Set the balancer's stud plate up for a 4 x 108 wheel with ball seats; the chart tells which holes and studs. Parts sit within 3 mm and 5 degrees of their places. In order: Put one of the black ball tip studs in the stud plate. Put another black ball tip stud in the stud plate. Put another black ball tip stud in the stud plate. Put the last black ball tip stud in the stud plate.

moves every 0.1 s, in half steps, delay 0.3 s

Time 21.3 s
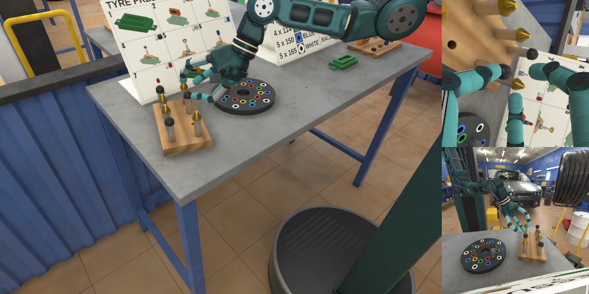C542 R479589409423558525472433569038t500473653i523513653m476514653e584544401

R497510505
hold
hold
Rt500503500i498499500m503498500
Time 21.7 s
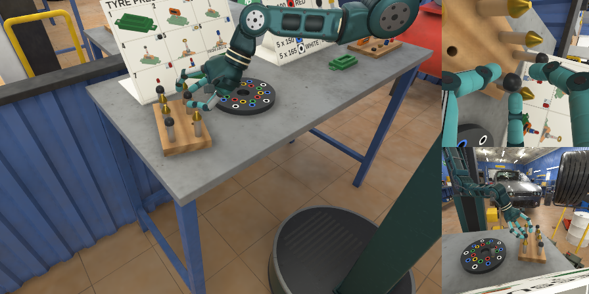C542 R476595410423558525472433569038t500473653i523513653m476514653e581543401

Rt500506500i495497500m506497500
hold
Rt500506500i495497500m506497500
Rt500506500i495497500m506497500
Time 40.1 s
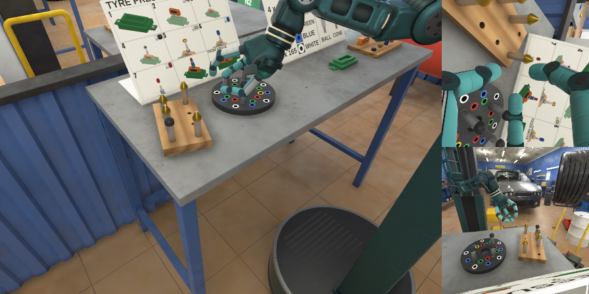C542 R497581402424560527472434569038t500472653i523513652m476514652e602546399

R450500435500478502500
R462498451500480502500
R482500472
R495500491498496500500
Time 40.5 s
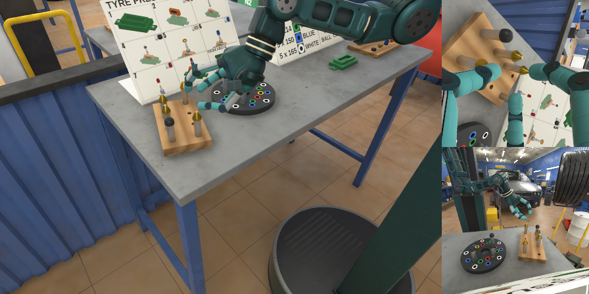C542 R484581385420558513462433564038t500472653i523513652m476514652e589545398

hold
hold
R488510502
R472522502
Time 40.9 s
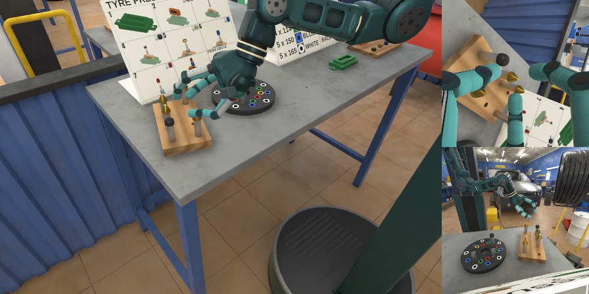C542 R480581380419558508458433561038t500472653i523513652m476514652e584544396

R460532502
R458538502
R464540501
R474538502
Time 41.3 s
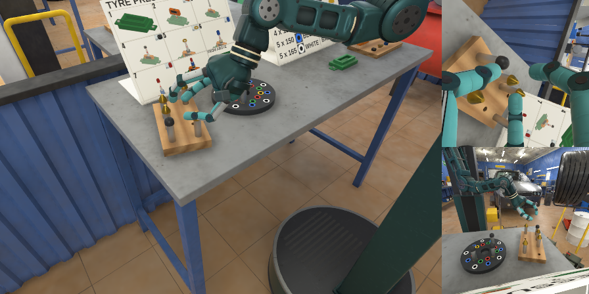C542 R476584380419558508458433561038t500472653i523513652m476514652e582543396

R486532502
R494524503
R496514503
R496508503
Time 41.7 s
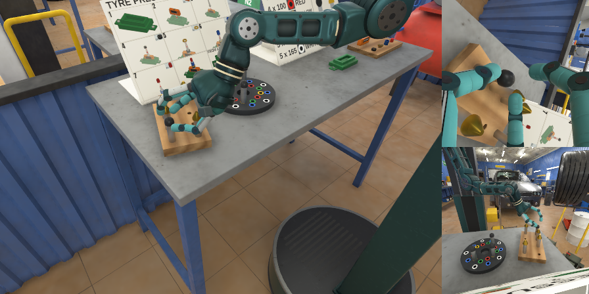C542 R469593380419558508458433561038t500472653i523513652m476514652e574541396

R496504503
hold
hold
Rt500503500i499499500m502499500
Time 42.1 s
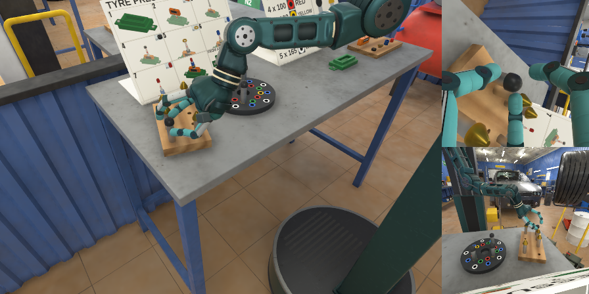C542 R468595381419558508458433561038t500472653i523513652m476514652e573540396

Rt500505500i497498500m504498500
Rt500505500
Rt500505500i497498500m504498500
Rt500505500i497498500m504498500
Rt500505500i497498500m504498500
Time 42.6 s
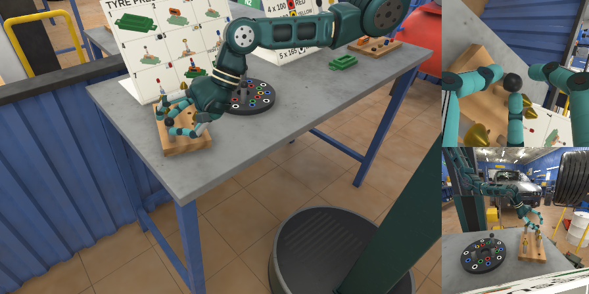C542 R468595381419558508458433561033t500476653i522512652m478513652e572540396

Rt500505500i497498500m504498500
Rt500500499i496498501m500500499
Rt500499499m500500499
Ri496498500
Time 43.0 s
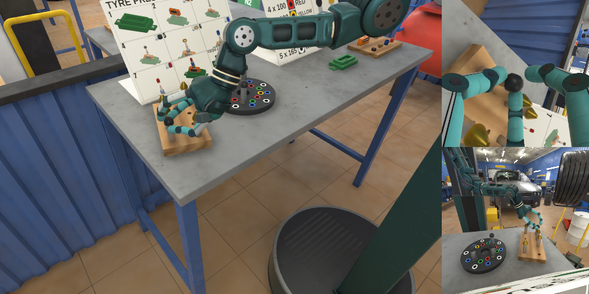C542 R468595381419558508458433561024t500481653i518510652m482511653e572540396

Ri495497500
Ri495497499
Ri495497499m499500500
Rt500502499i497498498m502499499
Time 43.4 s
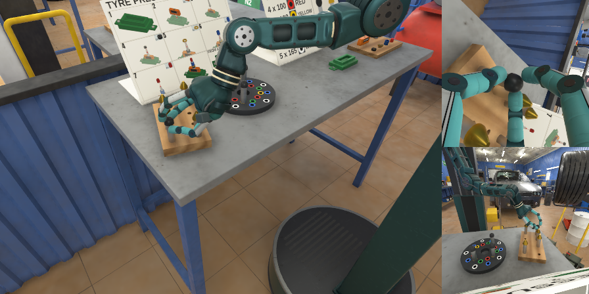C542 R468595381419558508458433561022t500480652i514508653m481511652e572540396

Rt500506498i494496496m507496497
Ri494496496
Rt500507498i493496496m508495497
R500492500t500507497i492495495
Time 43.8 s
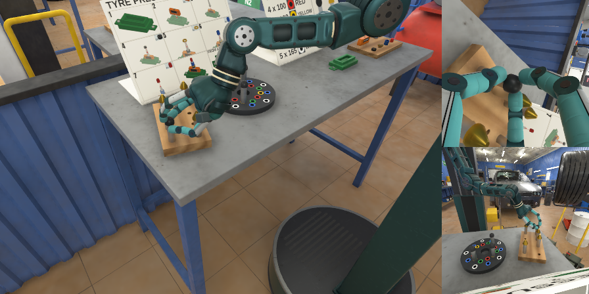C542 R468595381419558508458433561020t500480652i512507652m481511652e572540396

R502482500i492495496
R500468500i493495496m508495496
R500464500m508495496
R500474500
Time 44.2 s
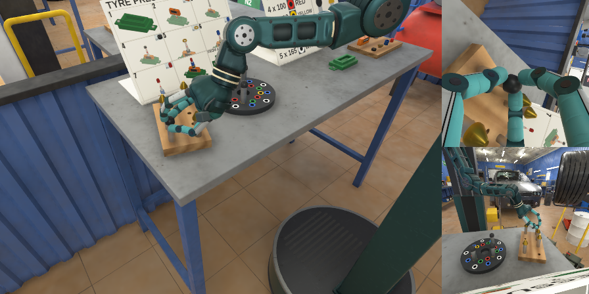C542 R468594381419558508458433561018t500481652i511506652m482510652e572540396

Rt500508496i491494495m510494495
R500498500t500509496i490493494m511493495
Rt500510496i489493494m512492494
R500494500m512492494
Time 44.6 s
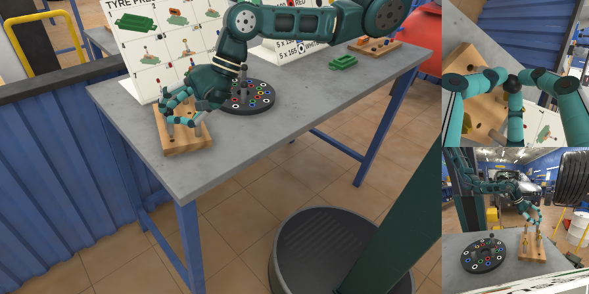C542 R468589381419558508458433561018t500481652i511506652m482510652e573540396

R503472504i490493494m511492494
R509446509i490493494m511492494
R524430523500504500500i490493494m511492494
R540428537500510500500t500510495i490493494m511492494
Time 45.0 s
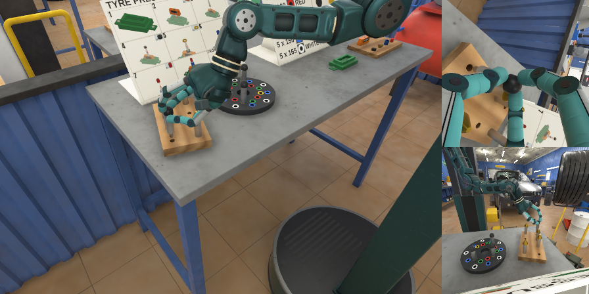C542 R468588381419558508458433561017t500481652i510506652m483510652e573540396

R559444556502516500500i490493494m511492494
R571464568502522500500i490493494m511492494
R578484575502526500500i490493494m511492494
R580494579502526500500i490493494m511491494
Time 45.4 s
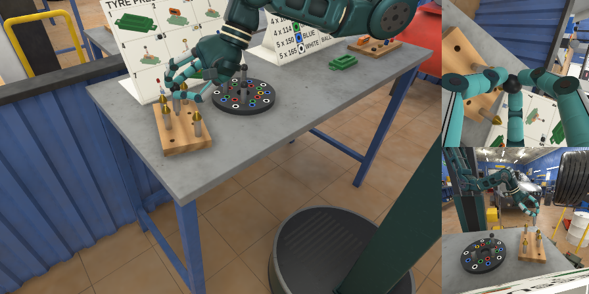C542 R474574387419558511461433563017t500481652i511506652m483510652e577542397

R582500579502526498500i490493494m511491494
R582500577502528498500i490493494m511491494
R580500577502528500500i490493494m511491494
R580500577502528500500i490493494m511491494
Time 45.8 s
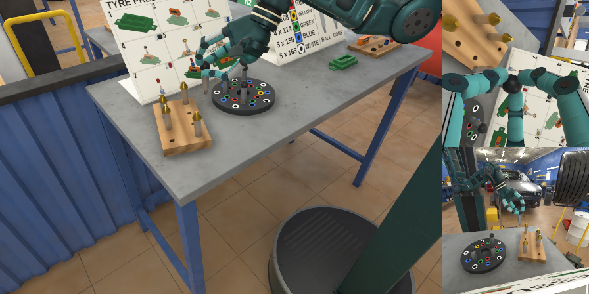C542 R491571403423558525471433568017t500481652i511506652m483510652e591545399

R580502577502526500500i491492494m511491494
R580506577502526498500i491492494m511491494
R578518573502526498500i491492494m511491494
R571536568502526500500i491492494m511491494
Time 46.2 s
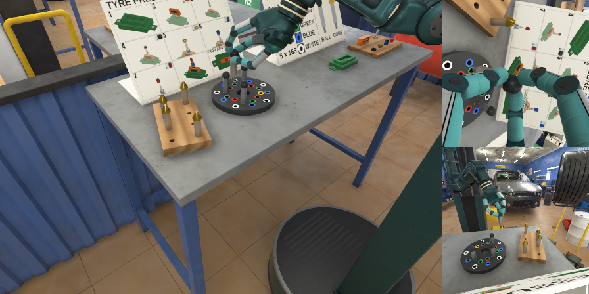C542 R508571420430559540485433572017t500481652i511506652m483510652e606546399

R557558554502520500500i491492494m511491494
R538574537502512500500i491492494m511491494
R521574519i491492494m511491494
R509562509i491492495m511490494
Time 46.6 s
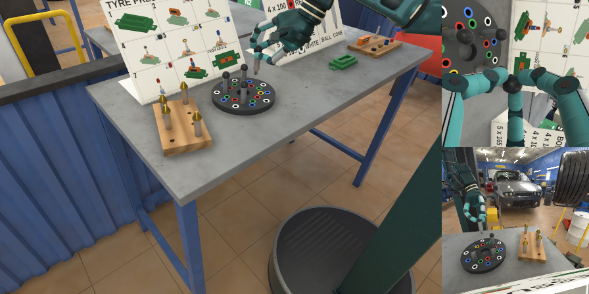C542 R524576435438559552497432573017t500481652i511506652m483510652e617544393

R502536502i491492495m511490494
Ri491492495m511490494
Ri491492494m511490494
R500498500500502498500i491492494m511490494
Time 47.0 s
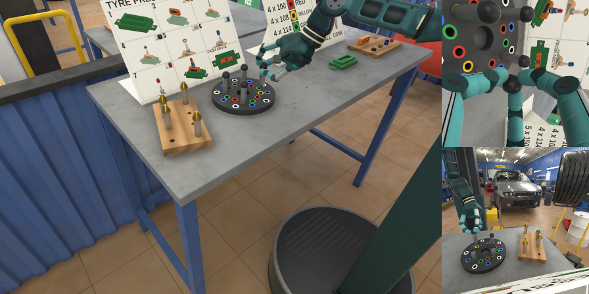C542 R528590439440559555500432573017t500481652i511506652m483510652e621543390

Ri491492494m511490494
R500500500500500500500i491492494m511490494
Ri491492494m511490494
Ri491492494m511490494
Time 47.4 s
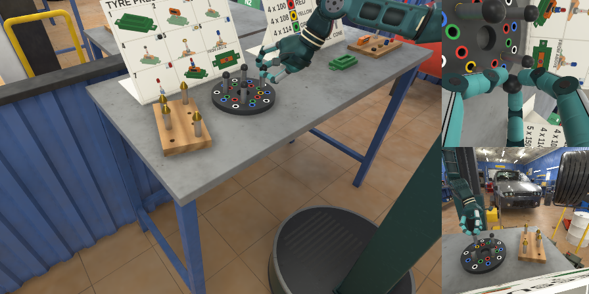C542 R528591439441559555500432573017t500481652i510506652m483510652e621543390

Ri492492494m511490493
R500504498502500502500i492492494m510490493
R500508498i492492494m510490493
R500512500502500502500i492492494m510490494
R500512500i492492494m510490494
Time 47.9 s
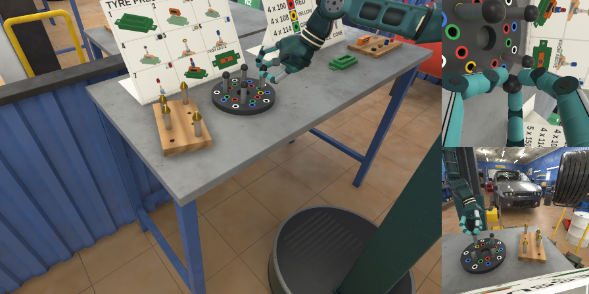C542 R528591439441559555500432573017t500481652i510506652m483510652e621543390

R500512500i492492495m510490494
R500510500i492492495m510490494
R500510500i492492495m510490494
R500512500i492492495m510490494
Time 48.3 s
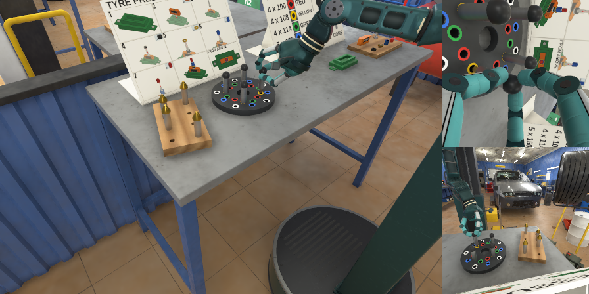C542 R528593439440557556501431572017t500481652i511506651m483510651e621543390

R500510500i492492495m510490494
R500510500i492492495m510490494
R500508500i492492495m510490494
Ri492492495m510490494
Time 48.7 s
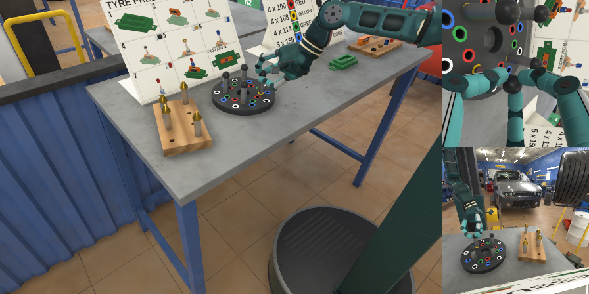C542 R528596439440557556501431572017t500482652i511506652m483510651e621543390

Ri492492495m510490494
Ri492492495m510490494
Rt500509496i493492496m509491495
Rt500504498i497497498m504496498
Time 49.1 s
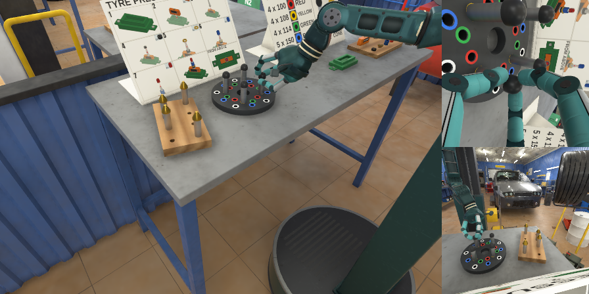C542 R528597439440557556501431572017t500482651i511506652m483510651e621543390

Rt500499500i501500500m499500500
Rt500499500
Rt500498500i501501500m499501500
Rt500498500i502501500m498501500
Rt500496500i503502500m497502500
Rt500494500i511506500m494504500
hold
Rt500497501m498501501
hold
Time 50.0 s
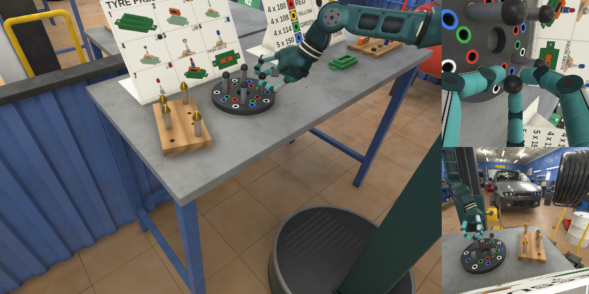C542 R528597439440557556501431572025t500477652i514508652m479512652e621543390

R500480500
R500454498
R501428494500496500500
R499408492500490500500
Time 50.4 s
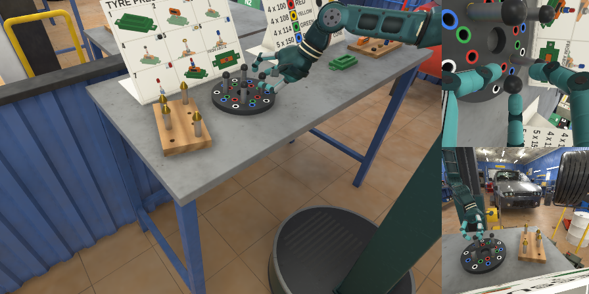C542 R528597439440557556501431572038t500473653i523513652m476514652e621543390

R497404480498484500500
R490414463498478500500
R485434438498474502500
R482454418498472502500
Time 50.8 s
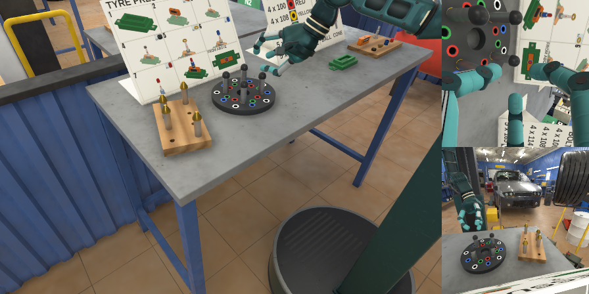C542 R528580437438557553497431572037t500473653i523514652m476514653e622543389

R482474404498472502500
R479488400498472502500
R481498412498474500500
R484500434498476500500
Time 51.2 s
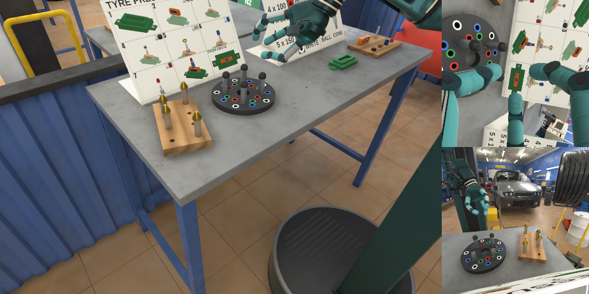C542 R525568423428558539484432571037t500473653i523514652m476514653e622543392

R490500459498484500500
hold
hold
hold
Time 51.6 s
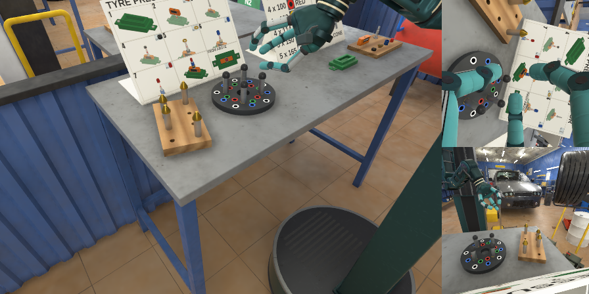C542 R521567406422558526473432568037t500473653i523514652m476514653e623543397

hold
hold
hold
hold
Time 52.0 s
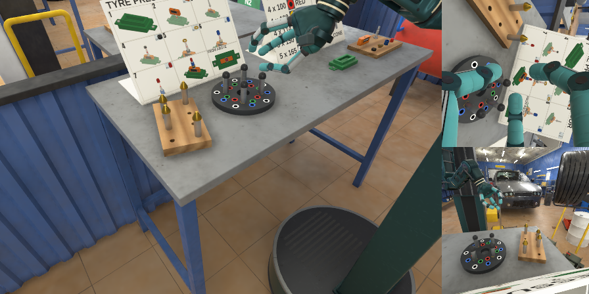C542 R521567405422558525472432568037t500473653i523514652m476514653e623543398

hold
hold
hold
hold
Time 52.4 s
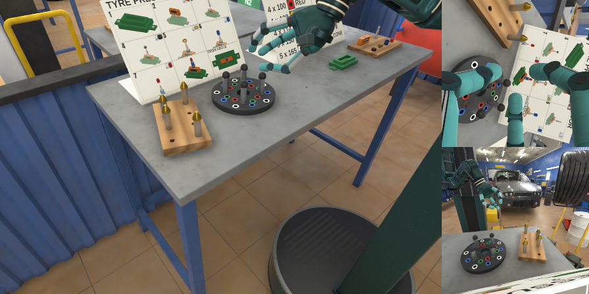C542 R521567405422558525472433568037t500473653i523514652m476514653e623543398

hold
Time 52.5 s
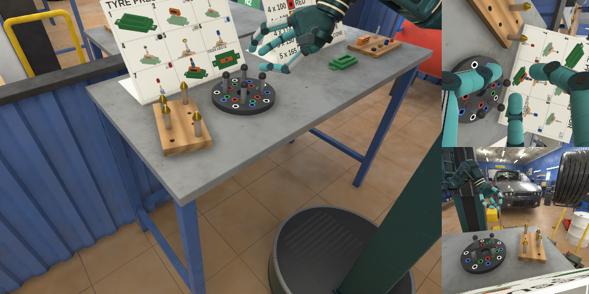C542 R521567405422558525472433568037t500473653i523514652m476514653e623543398

hold
hold
hold
hold
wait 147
done
